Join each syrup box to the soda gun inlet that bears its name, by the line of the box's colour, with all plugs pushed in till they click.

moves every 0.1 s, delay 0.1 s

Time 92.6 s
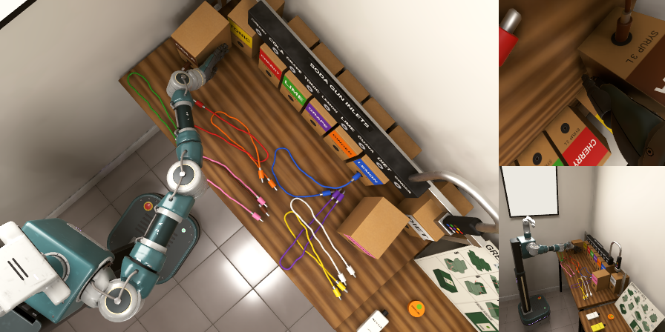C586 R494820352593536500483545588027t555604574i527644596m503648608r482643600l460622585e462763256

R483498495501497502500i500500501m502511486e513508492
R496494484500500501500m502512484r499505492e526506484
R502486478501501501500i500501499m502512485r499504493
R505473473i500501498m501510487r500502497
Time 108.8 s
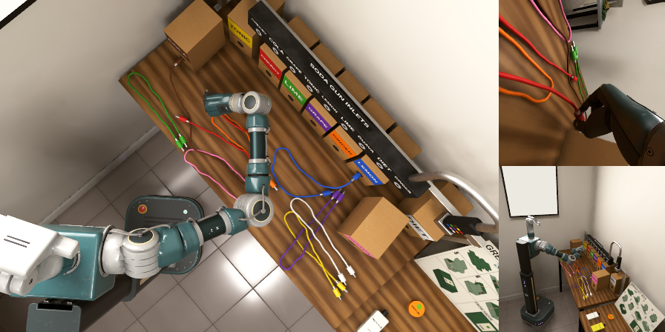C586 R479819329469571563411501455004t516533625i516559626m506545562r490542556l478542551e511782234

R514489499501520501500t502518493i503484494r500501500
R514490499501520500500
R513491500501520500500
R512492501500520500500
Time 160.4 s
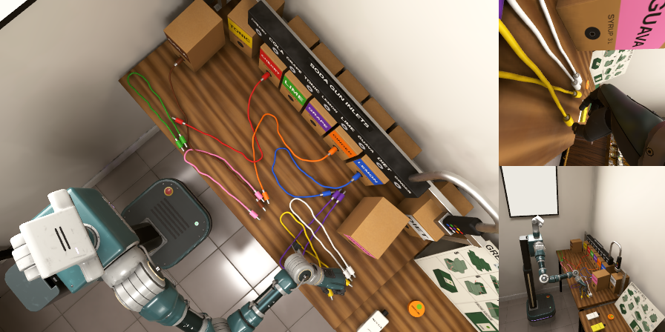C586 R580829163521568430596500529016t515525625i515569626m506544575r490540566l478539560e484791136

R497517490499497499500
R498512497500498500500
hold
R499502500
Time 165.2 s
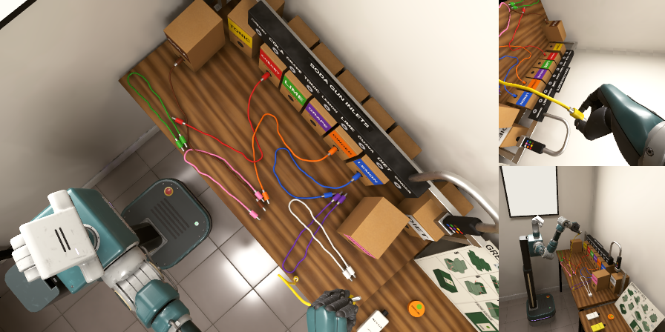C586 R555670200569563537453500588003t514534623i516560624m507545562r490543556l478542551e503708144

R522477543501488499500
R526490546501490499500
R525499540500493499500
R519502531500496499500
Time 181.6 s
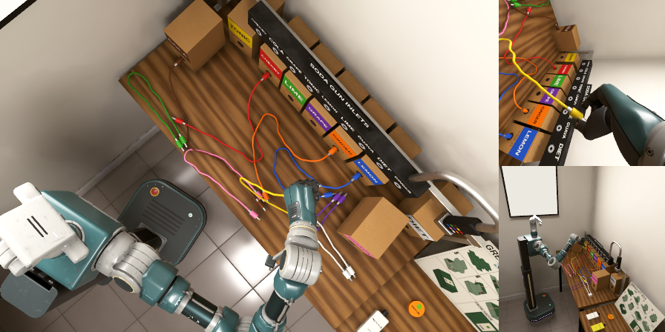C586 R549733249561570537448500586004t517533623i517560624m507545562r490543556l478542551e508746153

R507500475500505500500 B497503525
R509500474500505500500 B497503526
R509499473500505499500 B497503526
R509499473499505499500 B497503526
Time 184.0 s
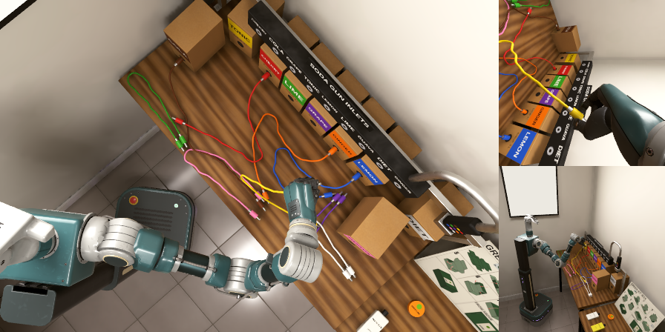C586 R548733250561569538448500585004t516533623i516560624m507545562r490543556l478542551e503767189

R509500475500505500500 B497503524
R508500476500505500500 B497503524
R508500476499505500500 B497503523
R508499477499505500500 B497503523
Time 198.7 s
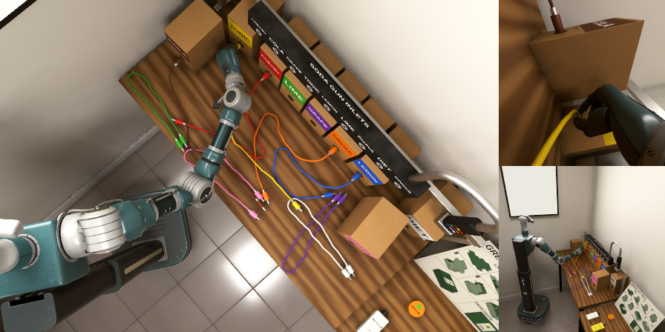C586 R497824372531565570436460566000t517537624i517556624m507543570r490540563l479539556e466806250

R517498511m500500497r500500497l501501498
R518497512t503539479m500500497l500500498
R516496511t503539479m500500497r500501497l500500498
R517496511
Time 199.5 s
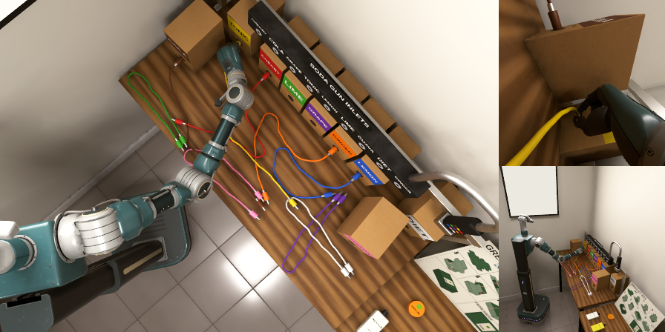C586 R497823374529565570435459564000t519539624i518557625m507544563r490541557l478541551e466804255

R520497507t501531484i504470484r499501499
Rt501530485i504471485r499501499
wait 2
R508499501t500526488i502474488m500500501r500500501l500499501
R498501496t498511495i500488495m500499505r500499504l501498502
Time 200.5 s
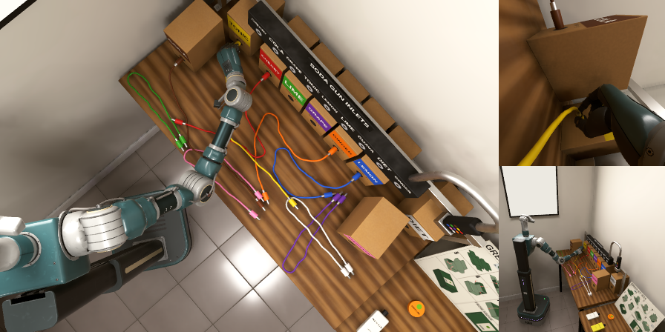C586 R498824373531564570437459566004t516535623i517564625m507544571r490541562l479540555e466806251

R487473492t500497501i498503500l500500502
R480471495i500499500r500500502
R479475498r500500502l500500502
R484483498
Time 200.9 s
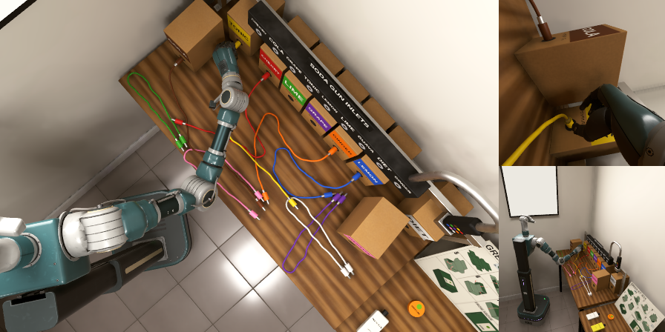C586 R493815371532564570437459566017t515525625i515570625m507544574r490541564l478539558e468806247

R491491499l501500501
R496496499
hold
hold
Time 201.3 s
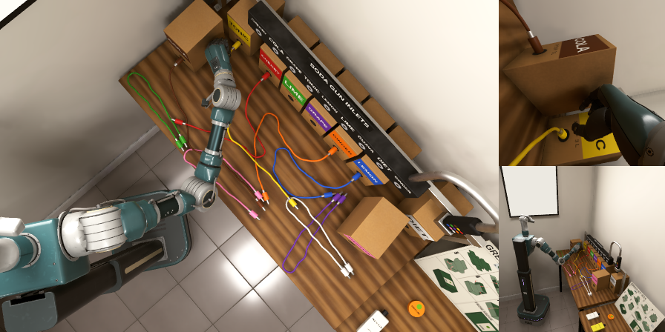C586 R489811371532564570437460566016t515525625i515569625m507544574r490541566l479539559e468806246

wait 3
R495490490e499502495
R490479482500501500500e501503489
R486463476499503499500e502503487
R484453477498506499500e502501494
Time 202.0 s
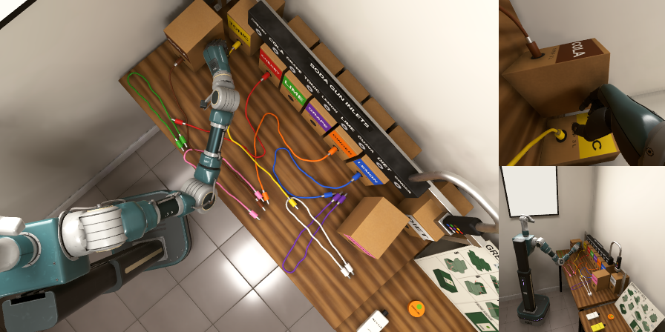C586 R487807368532564570437459566016t515525625i515569625m507544574r490541566l479539559e468807244

R483446481498508499500e500499504
R480447485498510498500e498497512
R472461485497513498500e488504515
R461478483496516498500e476512516
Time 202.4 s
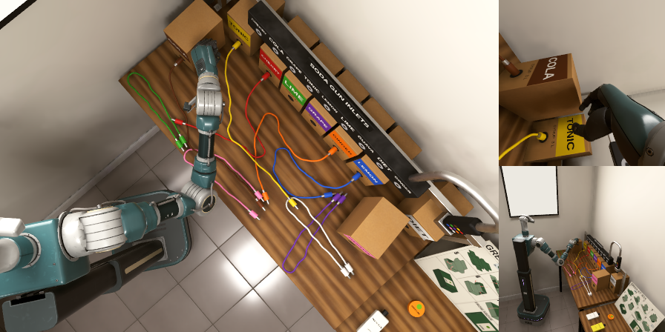C586 R480785359542565563445463575016t515525625i515568625m507544574r490541566l479539559e466807246

R452492481496519498500
R449497481496520497500
R448506481496521497500
R449513481495521498500
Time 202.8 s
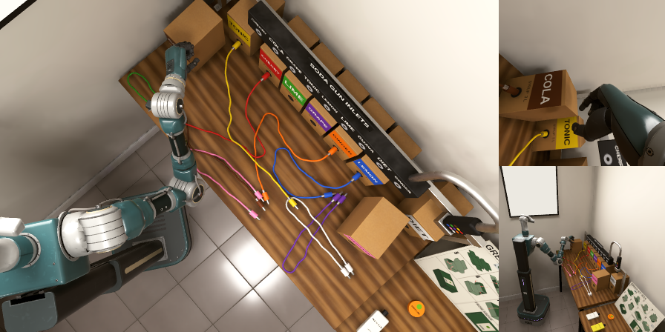C586 R464782353556567549462468587016t515525625i515568625m507544574r490541566l479539559e456812251

R452523481495520499500
R455530483496518499500
R459536484496516499500
R464536486496514499500e471510491
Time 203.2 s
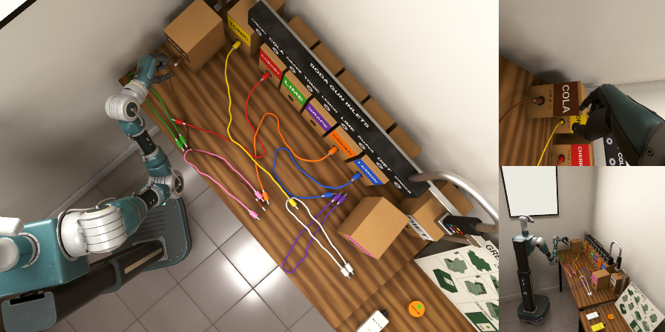C586 R445791345568568528487473595016t515525625i515568625m507544574r490541566l479539559e437819254

R473530489497511499500e488504495
R482522492498508499500e496502498
R491511495
hold
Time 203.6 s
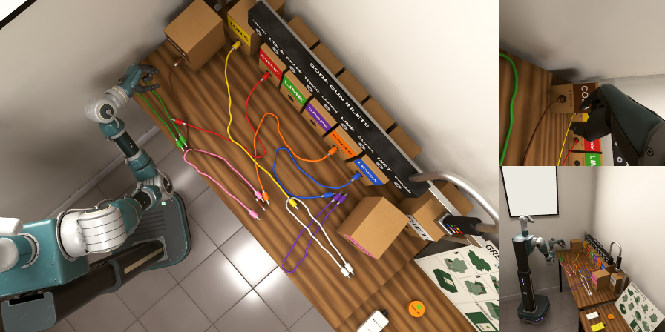C586 R433803340572568514502477597016t515525625i515568625m507544574r490541566l479539559e430821251

hold
R499499499500500500500
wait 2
B497499500
B488498499
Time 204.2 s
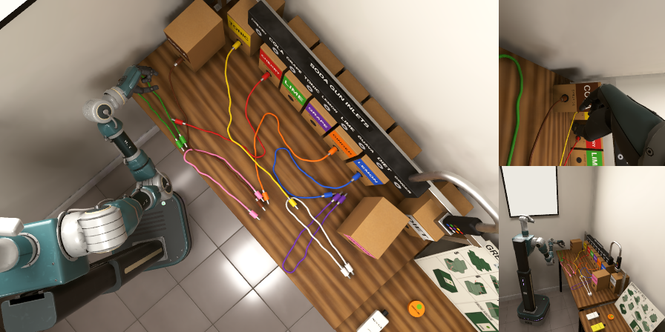C586 R432804340572568513503477597016t515525625i515568625m507544574r490541566l479539559e429822251

B474495497
B459493494
B447491493
B439490492
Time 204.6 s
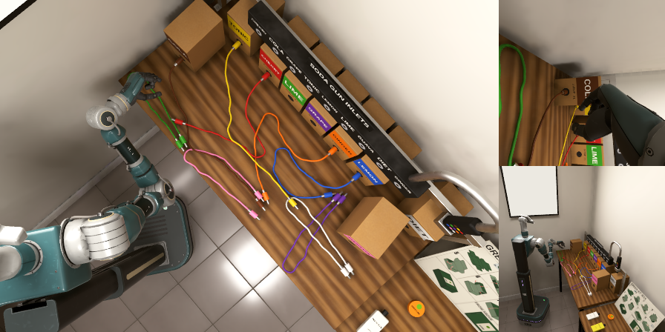C586 R437804332572568513504478597016t515525625i515568625m507544574r490541566l479539559e433822242

B435488492
B435488491
B438489492
B444490493
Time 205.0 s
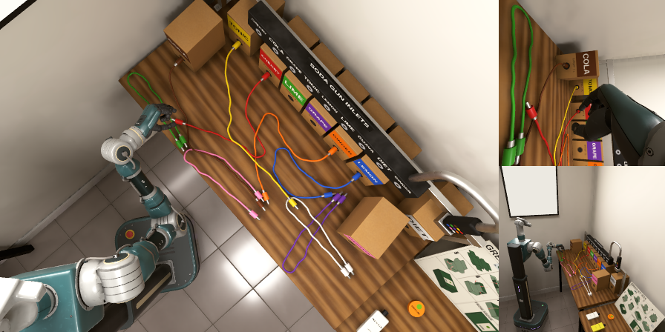C586 R451804302572568511507477597016t515525625i515568625m507544574r490541566l479539559e446822211

B453492494
B465494495
B479497497
B492498499
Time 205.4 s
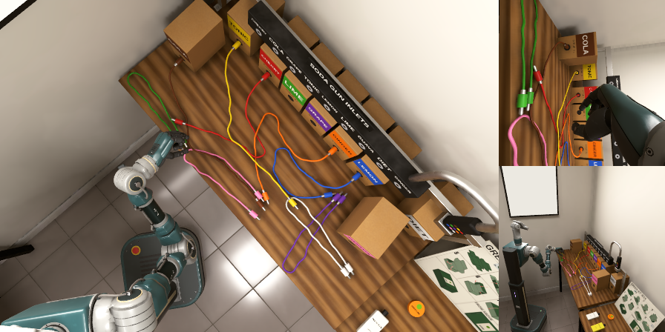C586 R459804285573568510508477597016t515525625i515568625m507544574r490541566l479539559e451822197

hold
R499501502
hold
hold
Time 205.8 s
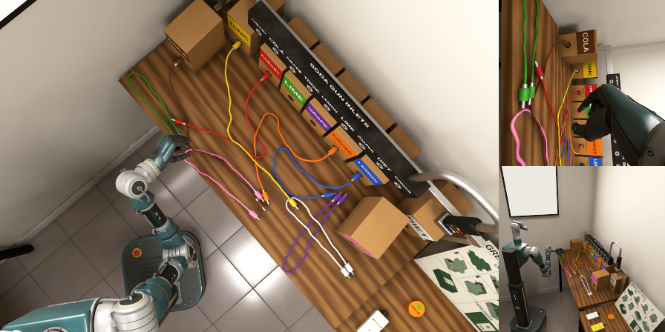C586 R460804284573568510508478597016t515525625i515568625m507544574r490541566l479539559e452822195

hold
hold
hold
hold
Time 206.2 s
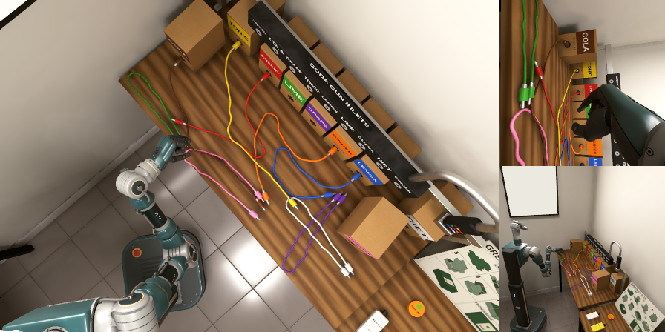C586 R460804284573568510508477597016t515525625i515568625m507544574r490541566l479539559e452822195

R496501501499504500500
R494503504498508500500e493496515
R490506508497513500500e487493523
R489507510496516500500
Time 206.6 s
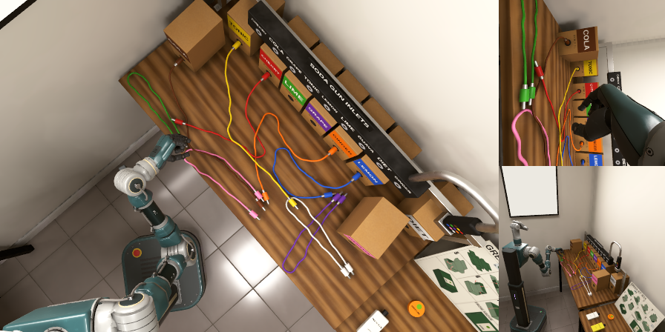C586 R459805284573568505513479597016t515525625i515568625m507544574r490541566l479539559e450821198

R487508511496518501500
R487508510496519502500
R487508510496519502500
R488508510496519502500
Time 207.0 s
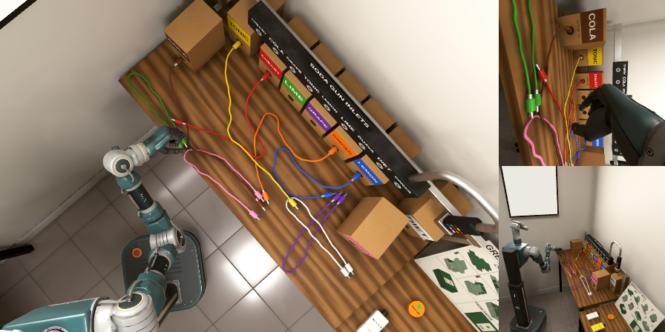C586 R455808288571569484536484592016t515525625i515568625m507544574r490541566l479539559e440817208

R488508511496518502500
R488507510497518502500
R488507510497518502500
R489508510497519503500
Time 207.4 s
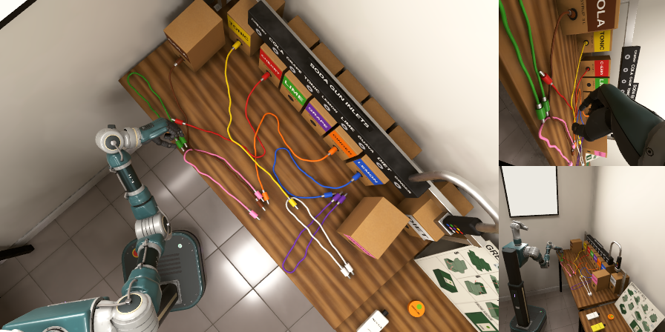C586 R450812292562569462559490580016t515525625i515568625m507544574r490541566l479539559e430810219

R489509510497519503500
R490510510497518503500e479470525
R490516509497517503500e480470523
R490522508498515503500e487471521
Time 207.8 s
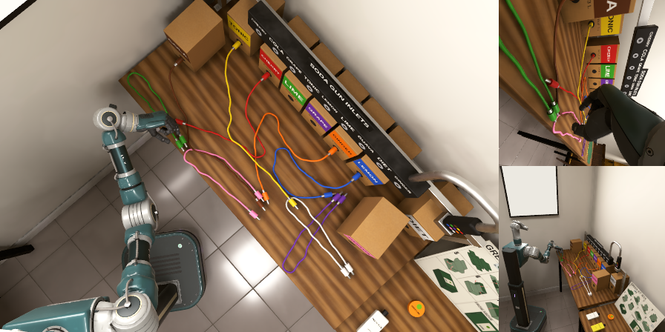C586 R445816296547569445579496562016t515525625i515568625m507544574r490541566l479539559e422800229

R493524504499509502500e497481514
R497520501500504501500e504491507
R500512498e506498503
R500505498e504499502
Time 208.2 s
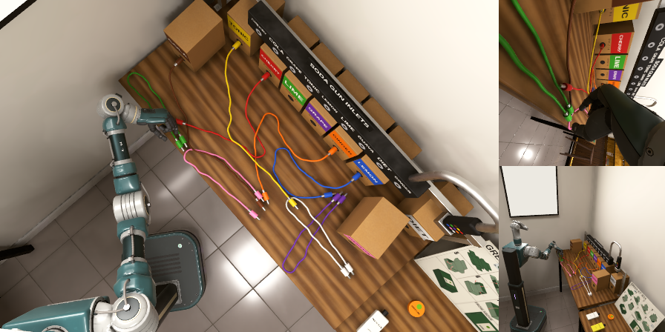C586 R442825298536569437587500550016t515525625i515568625m507544574r490541566l479539559e420792235

hold
hold
hold
hold
hold
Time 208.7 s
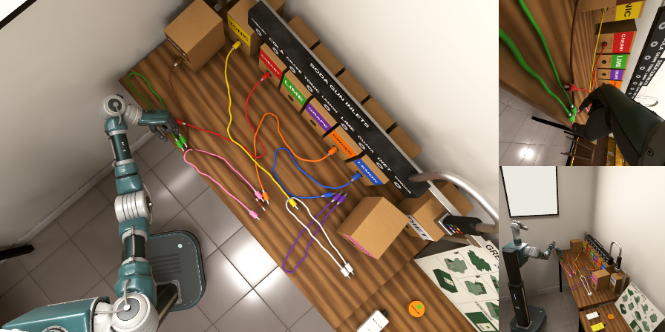C586 R442827298536569438587500550016t515525625i515568625m507544574r490541566l479539559e421792235

hold
R497506497500498500500
R495514496500495500500e505507496
R496518495e509508496
R502516496e511505499
R508510495e510505498
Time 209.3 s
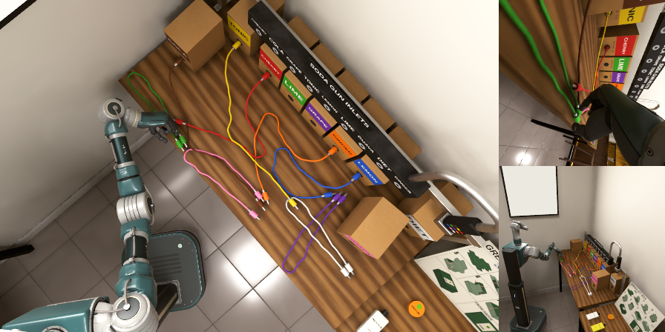C586 R441831297539569439584500554016t515525625i515568625m507544574r490541566l479539559e422795233

R512504494
R512500491
R510501489
R508501489
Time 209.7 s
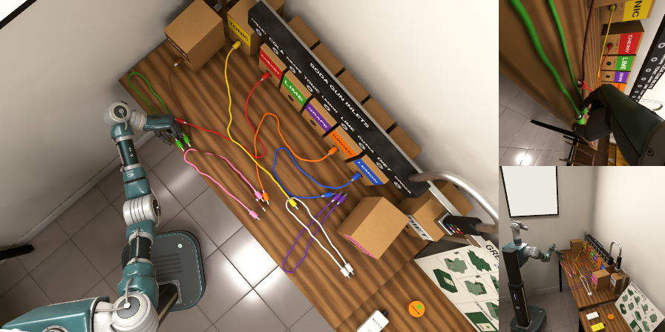C586 R446834295539569439585500553015t515525625i515567625m507544574r490541566l479539559e427800230

R506501490e500509491
R503500492i499501500e495506493
Re494502496
R500500498i499502500
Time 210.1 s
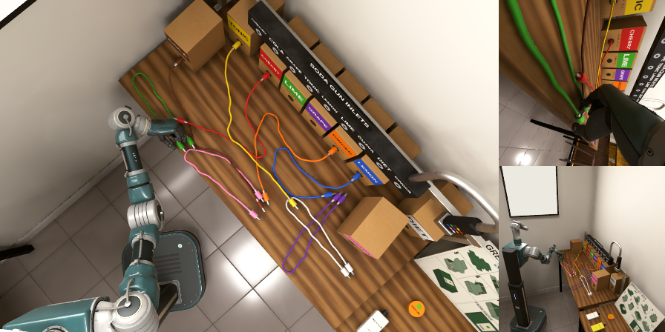C586 R448834292538569439585500553016t515525625i515568625m507544574r490541566l479539559e427803227

hold
hold
hold
Ri500501501
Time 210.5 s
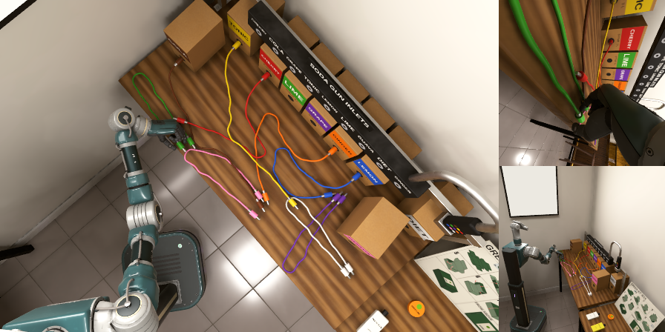C586 R448835292539569439585500553016t515525625i515568625m507544574r490541566l479539559e426803227

hold
hold
hold
hold
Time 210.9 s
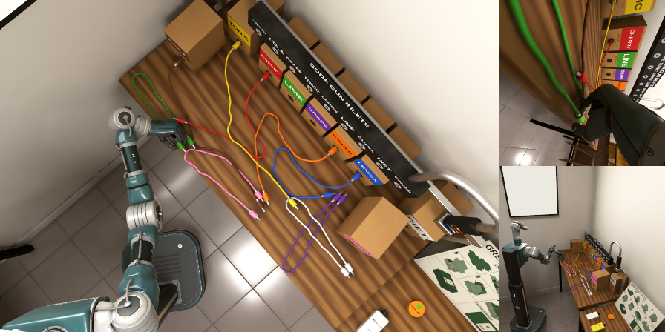C586 R448835292539569439585500553016t515525625i515568626m507544574r490541566l479539559e427803227

Ri500501500
hold
Rt500507500i501493500
hold
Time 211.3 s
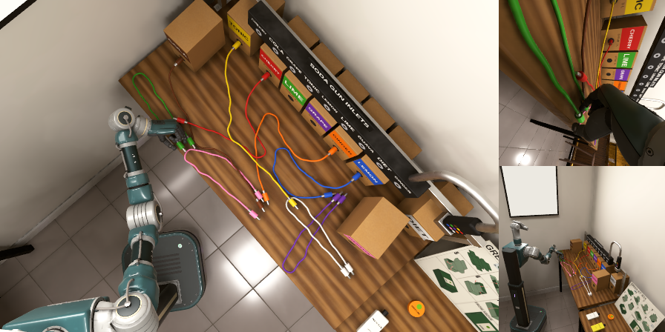C586 R448835292539569439585500553014t515526625i515568626m507544574r490541566l479539559e427803227

Rt500507499i501492499
Rt500506499i501491499
Rt500505500
Rt501512496i502486495m500500499r500500499l500500499
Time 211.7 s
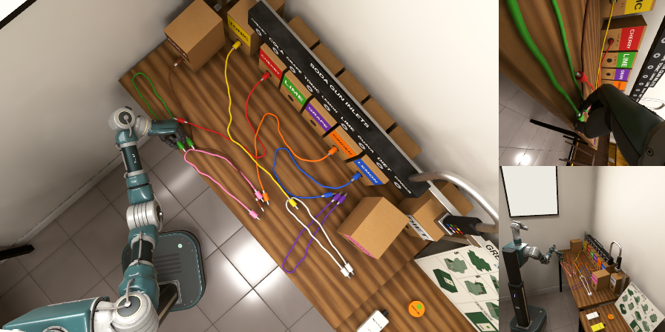C586 R448834292539569439585500553006t515532625i515562626m507544574r490541566l479539559e427803227

Rt503526489i505474488m500500497r500500497l500500497
Rt504536482i507465481
Rt504532485i506469484m500500497r500500497
Rt503527488i505472487m500500497r500500497l501501498
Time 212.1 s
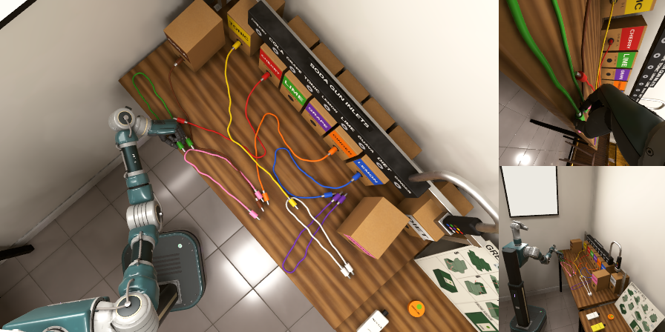C586 R448835292539569439585500553003t515534624i516560625m507544571r490541563l479539557e427803227

R499493499t504530486i506469484m500500497l501501498
R498481500500499500500t504533484i506466482m500500497r500500497l501501498e493497501
R496465502498497499500t504530486i505469484m500500497l500500498e485492504
R492452505495494497500t503523491i504476489m500500497r500501497l500500498e479486508
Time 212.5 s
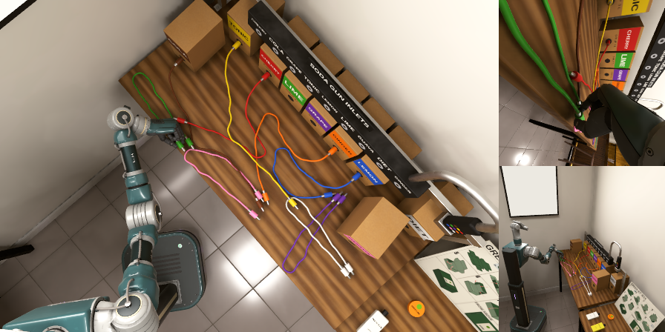C586 R448830292539569439584500554003t515534624i516560626m507544568r490541560l479541554e426802227

R489445509492492494500t502514495i502484494m500500497l500500498e479480513
R487443511491490492500m500500497r500501497l500501498e481477515
R487443512491489492500t502515495e485476515
R488443511491489492500m500501498r500501498l500501499e489476514
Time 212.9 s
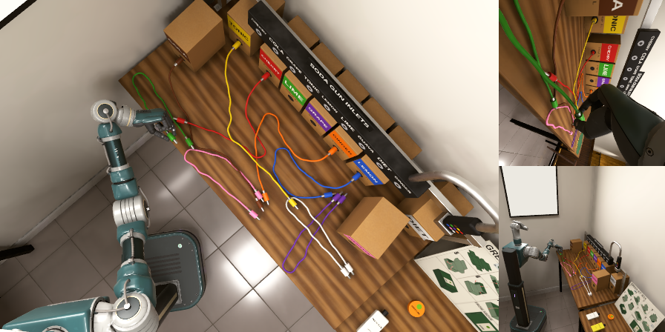C586 R444808296551559437577500563004t515533624i516560625m507544564r490542557l478541552e418796231

R488443510492489492500
R489443509493489491500
R491443509493488491500
R492443508493488492500e505480514
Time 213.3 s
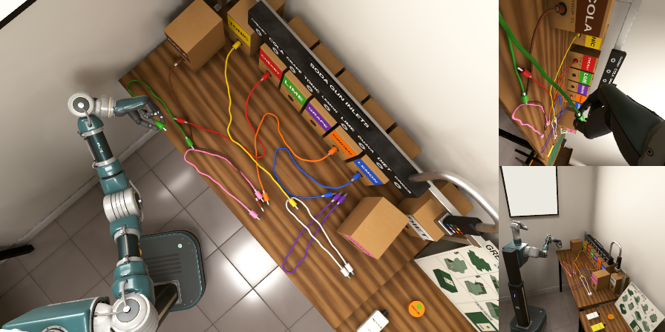C586 R440782302569543442565500576005t516533624i516560625m507545563r490542556l478542551e414785237

R494443507494488492500t501518494i503482493r500501500e509480515
R495442507495488492500t502521492i504479491e512478515
R495442506496487492500t503525490i505476489e513477515
R495442506496487492500t503528488i505473487e514475515
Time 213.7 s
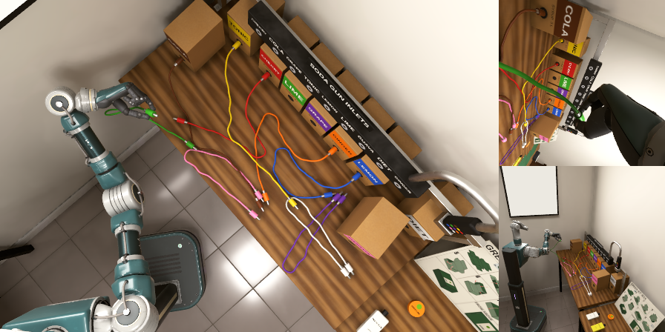C586 R438761305580532450553500585004t515533624i517560625m507545563r490543556l478542551e417780242

R496442505496487492500t504531486i506470485e510476513
R497442505497488492500t504534484i507467483
R497442504497488493500t504531486i506470485
R498441504498488493500t502523491i504477490m500500499l500500499
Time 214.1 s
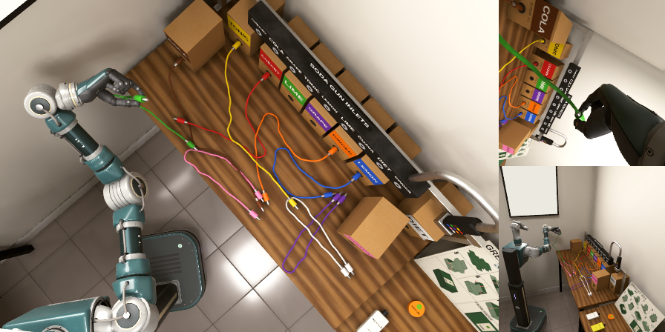C586 R438738309591521464537500593004t515534624i516560625m507545563r490543556l478542551e421770247

R500441502498488493500t502522492i504478491
R502442501499489493500t503526489i503474488
R504441499499489494500t505529487i501471485m500500501
R506441497499490495500t506532485i503468483l500500501
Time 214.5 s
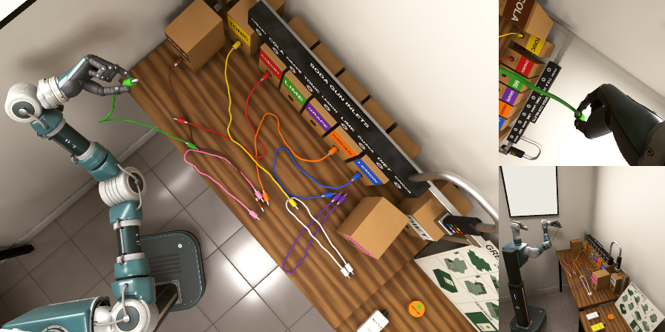C586 R438714311597511478522500598003t514534624i518560626m507545562r490543556l478542550e422760250

R508441495500491496500t507533484i505466482
R510442493500492496500i506467482
R511442492500492496500
R512442491500492497500
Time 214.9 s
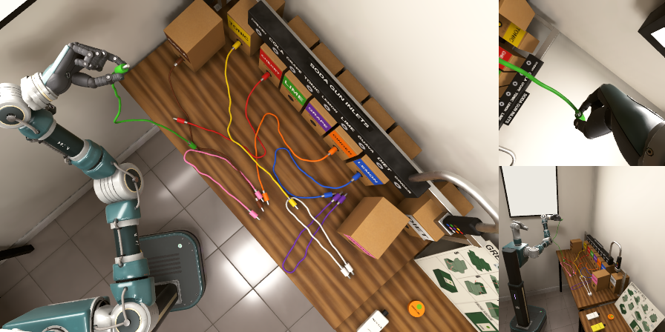C586 R443687310600505492508500600003t516534624i516560625m507545563r490543556l478542551e424745252

R514443490500492497500
R517445487500493497500
R523449482501494498500
R529454476501495498500
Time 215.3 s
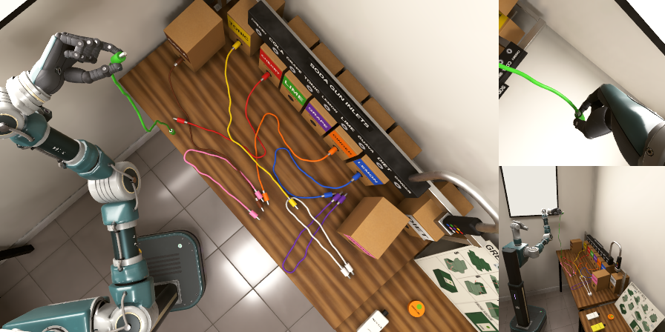C586 R450665306600502501499500600003t516534624i516560625m507545563r490543556l478542551e427731252

R535463470500497498500
R538474465
R541484462500500499500
R542492460500501499500e531503501
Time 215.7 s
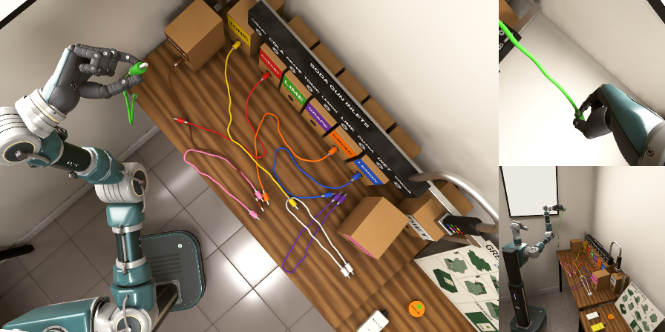C586 R463654295600500504496500600003t517534624i516560625m507545563r490543556l478542551e433726252

R542497459500502499500e526506501
R543499459500503500500t502530486i506470484e524505500
R542500459500503500500t502525490i505474488e524503499
R542499459500503500500t502528488i506471486e526502498
